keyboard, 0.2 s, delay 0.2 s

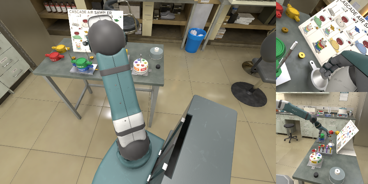R -250 507 731, -1 100 1, -34 -1 94, 68, tips 15 6 125, 21 88 126, 4 89 126. Base. Head -60 52. Camera 1422, 0 79 62, 100 0 0

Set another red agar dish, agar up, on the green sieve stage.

> d2 f23 s1
